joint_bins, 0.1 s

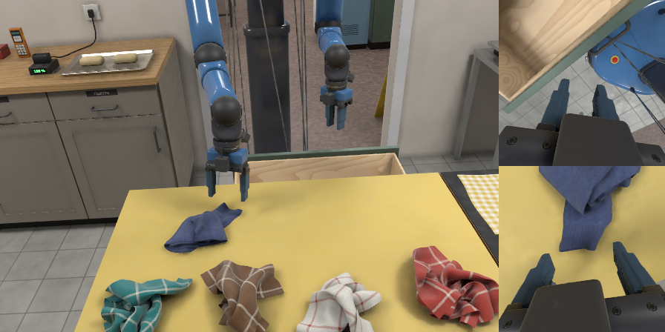R joints -11 27 66 -6 -82 29, 629 -132 855, 20 -7 -98, -31 -95 0, 80. L joints -3 -30 127 0 -92 -46, 268 205 850, 8 0 -100, -76 -65 -6, 34. Torso joints 741. Base. Camera 1581 -21 1547, -84 -4 -54, 0 100 -7

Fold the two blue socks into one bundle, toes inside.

128 131 123 128 130 131 217 134 132 130 129 121 134 92 128 128 128 128
